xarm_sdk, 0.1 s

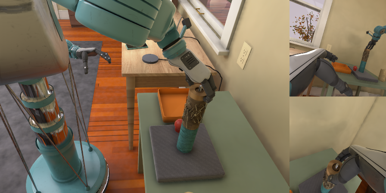R 438 -427 309, 39 4 -92, 9 -100 0, 53, tips 15 12 125, 21 79 126, 5 80 125. L 273 66 156, 5 -93 -36, -93 9 -36, 96, tips 15 12 123, 21 -106 124, 4 -106 125. Base. Camera 57 -758 674, 39 66 -64, 88 -48 4
right.set_servo_cartesian([437.7, -427.4, 309.2, -179.8, -23.1, 5.0])
right.set_gripper_position(471)
right.move_thumb(15.0, 11.7, 124.6)
right.move_index(21.2, 79.4, 125.7)
right.move_middle(4.5, 80.3, 125.4)
left.set_servo_cartesian([273.2, 66.0, 156.1, -135.3, -59.2, -136.1])
left.set_gripper_position(850)
left.move_thumb(15.1, 11.9, 123.1)
left.move_index(21.2, -105.6, 124.3)
left.move_middle(4.1, -106.1, 125.3)
base.move(0.0, 0.0, 0.0)

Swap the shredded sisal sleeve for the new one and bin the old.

right.set_servo_cartesian([437.7, -427.1, 309.2, -179.8, -23.1, 5.0])
right.set_gripper_position(337)
right.move_thumb(15.0, 17.7, 123.6)
right.move_index(21.2, 75.4, 124.7)
right.move_middle(4.5, 77.3, 124.4)
